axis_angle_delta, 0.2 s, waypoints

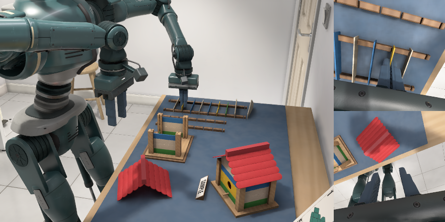R 356 -211 1079, 0 0 -100, 0 -100 0, 40. L 330 335 876, 1 1 -100, -99 -17 -1, 1. Base. Camera 813 -946 1513, -36 82 -44, 92 39 -1

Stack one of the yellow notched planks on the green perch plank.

right position: 0.0 0.0 0.0
left position: 0.0 0.0 2.7; gripper: 0.0
base: 0.0 0.0 0.0
